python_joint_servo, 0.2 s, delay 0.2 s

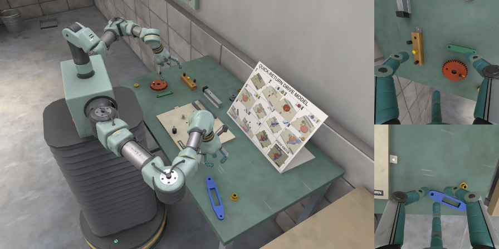R joints 84 73 -81 126 -140 108 -60, 435 -375 104, 27 -9 -96, -21 -98 4, 35, tips 0 -25 147, 22 13 146, -22 13 147. L joints 89 61 -81 130 -141 113 -109, 451 289 136, 33 6 -94, -71 -64 -29, 122, tips 0 69 146, 60 -34 147, -60 -34 147. Torso joints 372. Base. Camera 55 -1043 1057, 25 67 -70, 93 -36 -1
right.servo_j([1.468, 1.266, -1.410, 2.197, -2.438, 1.884, -1.046])
right.gripper.move(0.035)
right.move_thumb(0.000, -0.025, 0.147)
right.move_index(0.022, 0.013, 0.146)
right.move_middle(-0.022, 0.013, 0.147)
left.servo_j([1.561, 1.066, -1.415, 2.265, -2.465, 1.977, -1.909])
left.gripper.move(0.122)
left.move_thumb(0.000, 0.069, 0.146)
left.move_index(0.060, -0.034, 0.147)
left.move_middle(-0.060, -0.034, 0.147)
torso.move(0.372)
base.move(0.000, 0.000, 0.000)

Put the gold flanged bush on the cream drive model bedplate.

right.servo_j([1.497, 1.331, -1.438, 1.836, -2.320, 1.835, -1.564])
right.move_thumb(0.000, -0.026, 0.147)
right.move_index(0.022, 0.012, 0.146)
right.move_middle(-0.022, 0.012, 0.147)
left.servo_j([1.561, 1.065, -1.416, 2.264, -2.465, 1.977, -1.909])
left.gripper.move(0.123)
left.move_thumb(0.000, 0.070, 0.146)
